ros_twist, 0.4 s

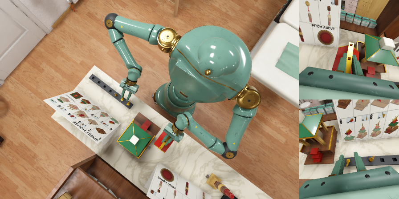R 391 -293 1001, 74 11 -67, 16 -99 1, 30. L 458 81 1057, 77 -1 -63, -1 -100 0, 16. Base. Camera 449 -44 2166, -12 -10 -99, -61 79 0

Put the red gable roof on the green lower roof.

right_twist: {linear: {x: 0.000, y: 0.000, z: 0.000}, angular: {x: 0.00, y: 0.00, z: 0.00}}
right_gripper: {position: 0.030}
left_twist: {linear: {x: 0.097, y: -0.145, z: 0.146}, angular: {x: 0.00, y: 0.00, z: 0.00}}
left_gripper: {position: 0.000}
cmd_vel: {linear: {x: 0.000, y: 0.000}, angular: {z: 0.000}}
